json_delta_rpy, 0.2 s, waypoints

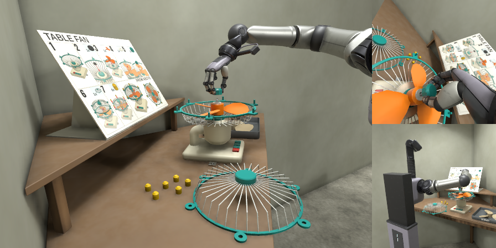R 484 -235 988, 0 0 -100, 71 71 0, 23, tips 13 22 104, 21 57 105, 5 58 105, -8 36 47. Base. Camera 349 541 1096, 30 -92 -27, -95 -30 -4

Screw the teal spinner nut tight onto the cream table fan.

{"arm": {"position": {"x": 0.2, "y": 0.0, "z": -6.7}, "rotation": {"roll": -0.1, "pitch": 0.2, "yaw": 0.1}, "grip": 0.11, "thumb": {"thumb_x": 2.1, "thumb_y": 23.1, "thumb_z": -8.0}, "index": {"index_x": -2.3, "index_y": -13.0, "index_z": -3.8}, "middle": {"middle_x": 0.4, "middle_y": -12.0, "middle_z": -4.0}, "ring": {"ring_x": 0.0, "ring_y": 0.0, "ring_z": -0.1}}, "base": {"forward": -0.1, "left": 0.1, "turn_left": 0.0}}
